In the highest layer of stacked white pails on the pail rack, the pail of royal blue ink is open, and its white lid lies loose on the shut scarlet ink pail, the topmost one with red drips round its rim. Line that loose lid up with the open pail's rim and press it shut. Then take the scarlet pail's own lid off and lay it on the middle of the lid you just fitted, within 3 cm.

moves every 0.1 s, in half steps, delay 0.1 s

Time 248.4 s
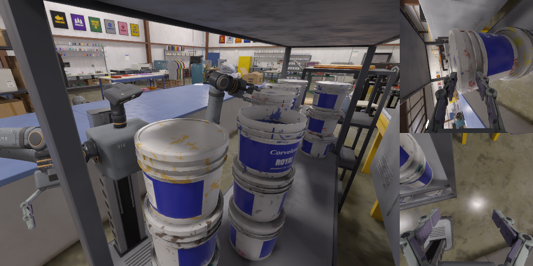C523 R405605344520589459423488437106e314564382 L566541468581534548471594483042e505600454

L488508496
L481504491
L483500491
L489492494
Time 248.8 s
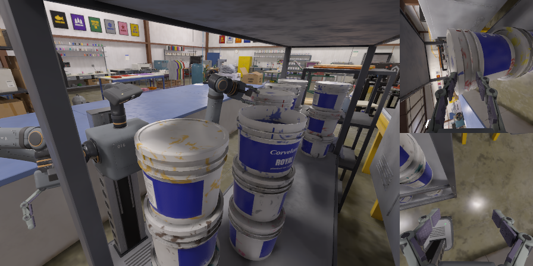C523 R405605344520589459423488437106e314563382 L564543468581534548471594483042e504602453

L494484499500500500500
L498484502503500494500
L497486504506500487500
L497492504512500477500
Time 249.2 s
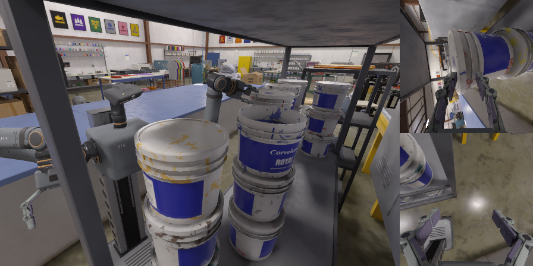C523 R405605344520589459423488437106e314563382 L563541467581533549472594483042e503601451

L500492502517500470500
L500492502519500467500
L500492502519500469500
L498492502516500472500
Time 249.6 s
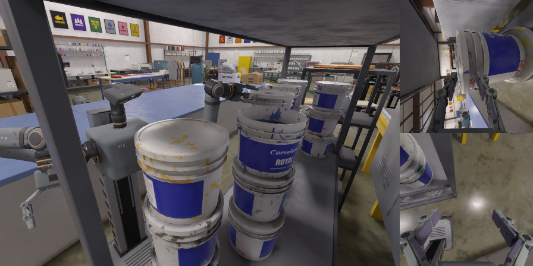C523 R405605344520589459423488437106e314564382 L563540467585516551486599492042e502610451

L497494504511500479500
L497496504
L497498504503498494500
hold
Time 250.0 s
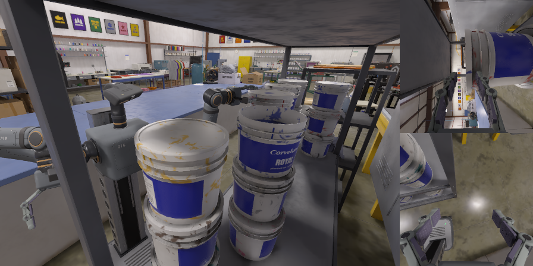C523 R405605344520589459423488437106e314563382 L563539467586501551499600499042e501617452

hold
hold
L500498502500500500460
L500498502500500500460
